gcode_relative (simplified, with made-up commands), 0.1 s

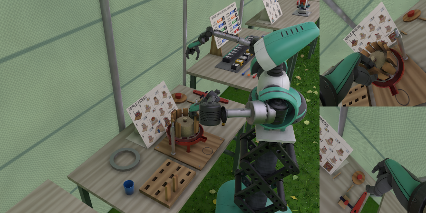R 491 -535 394, 0 0 -100, 99 -14 0, 27, tips 16 18 124, 15 77 125, 6 43 74, -10 40 66, -21 39 59. L 402 -60 224, 1 -1 -100, -93 36 -1, 9, tips 15 -33 124, 24 -57 126, 6 -58 125, -10 -43 56, -22 -41 51. Base. Camera 257 1374 1309, 21 -80 -57, -97 -22 -4

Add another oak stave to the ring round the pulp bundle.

T1 G91 G1 X0.0 Y0.0 Z0.0 A0.0 B0.0 C0.0 S27.2
T2 G91 G1 X-0.3 Y0.3 Z-4.3 A0.0 B0.0 C0.0 S0.0
